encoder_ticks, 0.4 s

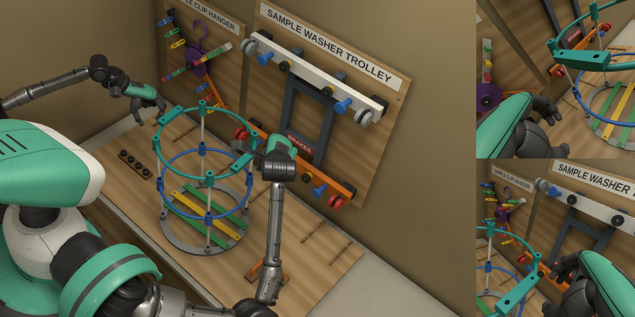R joints 54 43 -22 108 68 -79 24, 527 -149 1234, 11 38 -92, 91 33 25, 36, tips 15 22 124, 24 72 125, 7 72 125, -10 40 66, -21 39 59. L joints 44 69 -31 112 83 -67 12, 480 248 1123, -3 -19 -98, -91 41 -5, 36, tips 15 -21 124, 24 -72 125, 6 -72 126, -10 -40 66, -22 -40 59. Torso joints 358. Base. Camera -187 -659 2204, 51 43 -75, 69 -73 6
2659,2533,1794,3279,2817,1151,2326,36,15,22,124,24,72,125,7,72,125,-10,40,66,-21,39,59,2553,2835,1690,3321,2994,1289,2188,36,15,-21,124,24,-72,125,6,-72,126,-10,-40,66,-22,-40,59,358,0,0,2048

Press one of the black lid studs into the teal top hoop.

2352,2609,1979,3376,2952,1340,2154,35,15,22,124,24,72,125,7,72,125,-10,40,66,-21,39,58,2417,2837,1613,3354,2677,1414,2444,36,15,-21,124,24,-72,125,6,-72,126,-10,-40,66,-22,-40,59,358,0,0,2048
